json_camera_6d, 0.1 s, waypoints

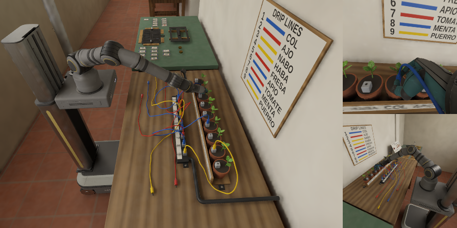R 169 -126 1107, 25 15 96, 93 23 -28, 3, tips 16 28 90, 15 49 91, 5 38 53. Base. Camera 1613, 0 -71 -70
{"arm": {"position": [0.169, -0.126, 1.107], "rotation": [0.258, -0.963, 0.084, 0.932, 0.225, -0.282], "gripper": 0.003, "thumb": [0.016, 0.028, 0.090], "index": [0.015, 0.049, 0.091], "middle": [0.005, 0.038, 0.053]}, "base": [0.000, 0.000, 0.000]}

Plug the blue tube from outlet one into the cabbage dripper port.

{"arm": {"position": [0.169, -0.127, 1.105], "rotation": [0.256, -0.964, 0.072, 0.933, 0.227, -0.281], "gripper": 0.000, "thumb": [0.016, 0.040, 0.084], "index": [0.017, 0.038, 0.085], "middle": [0.005, 0.038, 0.053]}, "base": [0.000, 0.001, 0.000]}
